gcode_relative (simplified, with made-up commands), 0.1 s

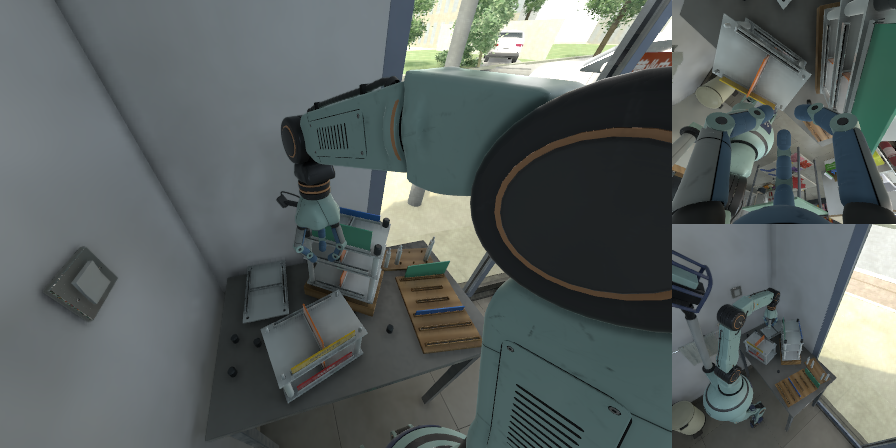R 392 104 364, -13 -1 -99, 24 -97 -2, 29, tips 0 -23 146, 19 11 147, -20 11 147. Base. Camera 52 183 747, 72 -24 -65, -31 -95 0

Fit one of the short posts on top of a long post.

G91 G1 X10.3 Y-19.4 Z9.7 A0.0 B-0.5 C0.2 S29.2
